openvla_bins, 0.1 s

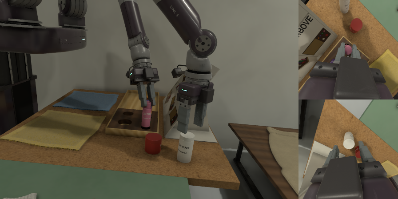R 118 71 570, -7 95 31, -74 16 -65, 64. L -4 13 705, 15 98 -14, -88 7 -47, 23. Base. Camera 1134, 8 -95 -31

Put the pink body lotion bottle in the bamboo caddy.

128 128 128 128 128 128 174 128 129 128 128 128 128 47 128 128 128
